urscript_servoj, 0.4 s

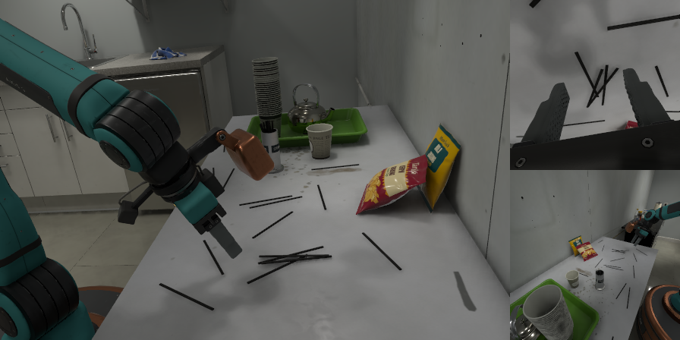R joints 3 -14 129 27 56 -70, 528 58 85, 21 36 -91, -81 58 4, 56. Camera 857 -414 431, -44 81 -38, 89 44 -11
servoj([0.0550, -0.2420, 2.2469, 0.4695, 0.9782, -1.2279])
rq_move(124)

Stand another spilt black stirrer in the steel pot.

servoj([0.1133, -0.2347, 2.2703, 0.5513, 0.9496, -1.4037])
